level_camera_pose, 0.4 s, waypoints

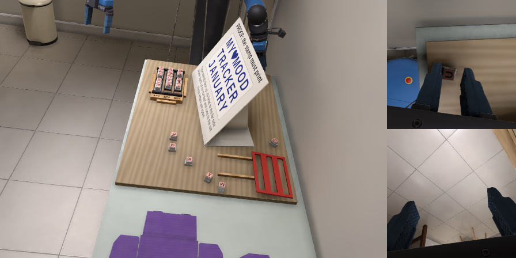R -311 712 1368, -14 97 -21, 83 0 -55, 94. L 386 765 1278, 32 94 -9, -26 0 -96, 28. Base. Camera 839, 8 67 74, 99 -12 0
R422678592486597479583500445094 L596691570532594491474500404028 B500500500

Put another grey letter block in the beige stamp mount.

R422678592486597478583500445094 L597697570533594491473501404028
